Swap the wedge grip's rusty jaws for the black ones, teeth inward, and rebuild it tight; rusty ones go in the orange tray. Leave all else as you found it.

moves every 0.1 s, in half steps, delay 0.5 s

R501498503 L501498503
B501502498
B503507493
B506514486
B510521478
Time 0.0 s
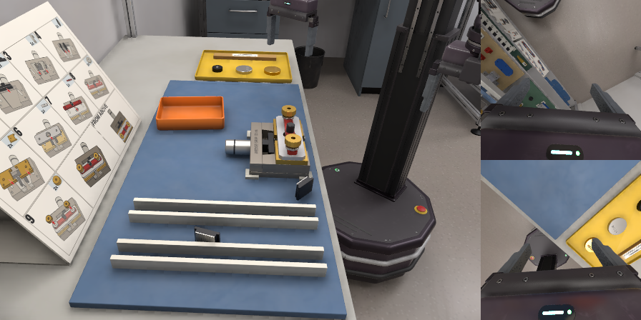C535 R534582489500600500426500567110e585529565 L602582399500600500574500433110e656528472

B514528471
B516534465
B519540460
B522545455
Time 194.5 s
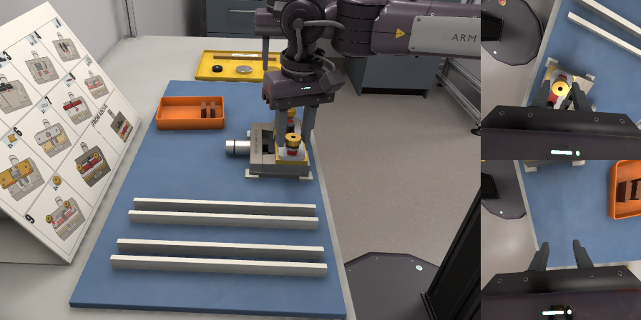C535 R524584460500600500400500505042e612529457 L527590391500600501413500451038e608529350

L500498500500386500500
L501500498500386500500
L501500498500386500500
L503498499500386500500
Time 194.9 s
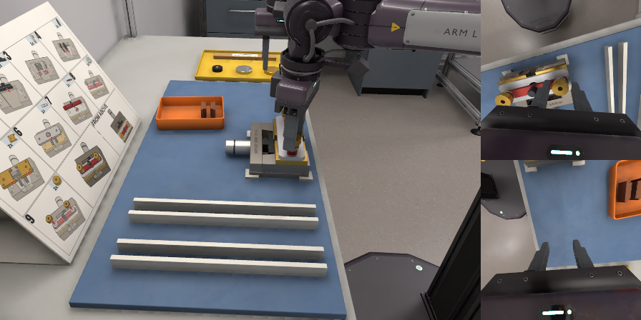C535 R524584460500600500400500505042e612529457 L527590391500600500483500401038e605529353

L503498499500384500500e487496516
L503498499500386500500e493500501
L503498497500390500500e497500497
L502498496500408500500e497498501
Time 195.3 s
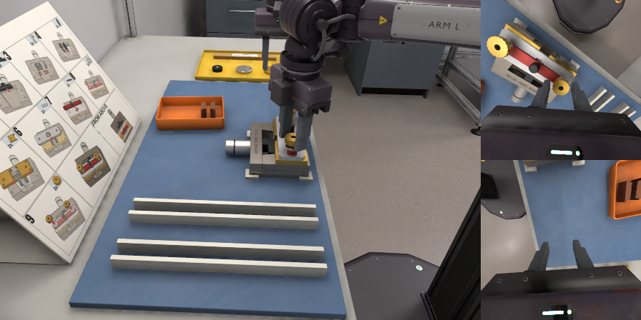C535 R524584460500600500400500505042e612529457 L527590391500600500566500425038e602528358

L503500499500434500462e497498503
L502500501500464500500
hold
hold
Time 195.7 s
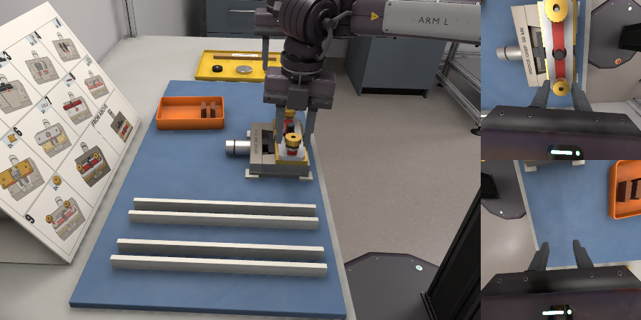C535 R524584460500600500400500505042e612530457 L527590391500600500600500503038e601528360

hold
hold
hold
hold
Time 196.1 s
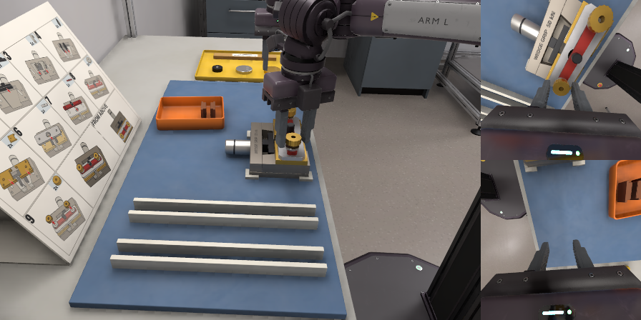C535 R524584460500600500400500505042e612530457 L527590391500600500594500534038e601528360

L502498496500504500500
L502498496500526500500
L502498496500552500500
L502498496500582500500
L501498498500606500500
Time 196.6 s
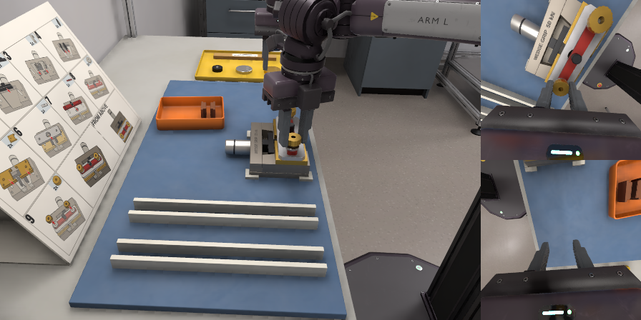C535 R524584460500600500400500505042e612530457 L527590391500600500594500534027e601528360

L501498498500616500500
L501498498500618500500
L501498498500616500500
L499498497500616500500
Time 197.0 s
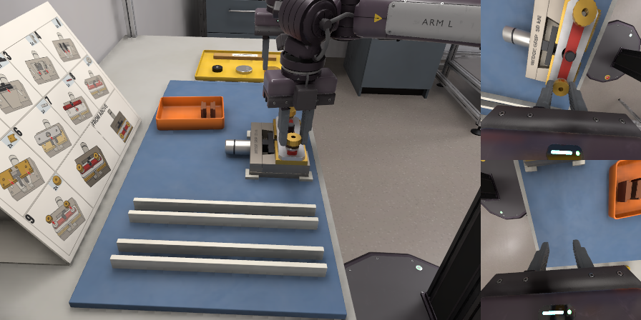C535 R524584460500600500400500505042e612530457 L527590391500600500600500496027e602529357

L499498497500618500500
L499498497500618500500
L499498497500616500500
L499498497500616500500
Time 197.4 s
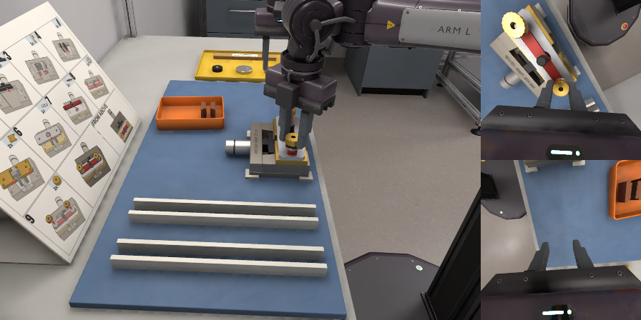C535 R524584460500600500400500505042e612530457 L527591391500600500560500420027e606529352

L501498498500618500500
L501498498500618500500
L501498498500616500500
L501498498500616500500
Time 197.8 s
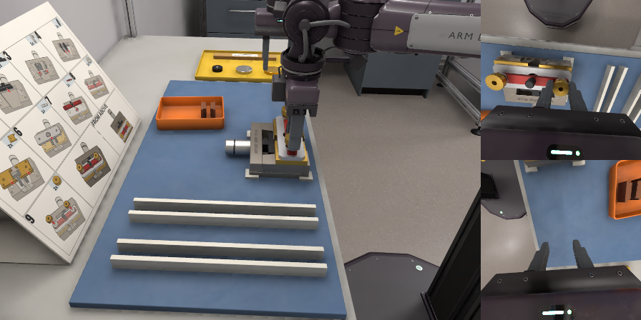C535 R524584460500600500400500505042e612530457 L527591391500600500486500401027e607530351

L500498500500618500500
L500498500500616500500
L500498500500616500500
L501498498500618500500
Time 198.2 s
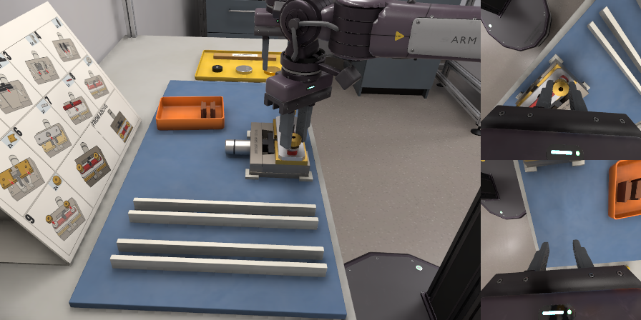C535 R524584460500600500400500505042e612530457 L527591391500600500414500449027e607530350

L501498498500618500500
L501498498500618500500
L501498498500618500500
L501498498500616500500
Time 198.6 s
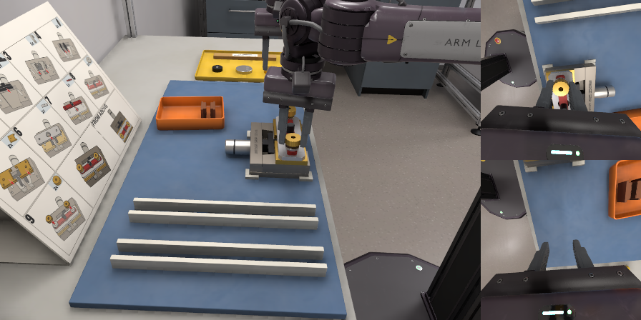C535 R524584460500600500400500505042e612530457 L527591391500600500410500544027e604529350

L501498498500616500500e481496494
L501498498500618500500e494498498
L501498498500618500500e490498498
L501498498500612500500e486498496
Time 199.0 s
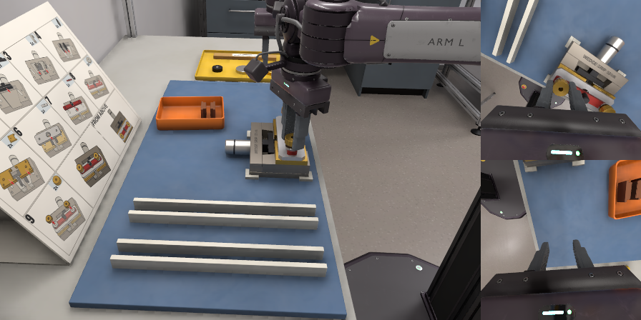C535 R524584460500600500400500505042e612530457 L527591391500600500479500598027e597528350

L501498498500592500500
L502498496500568500511e485498494
L502498496500536500500
hold
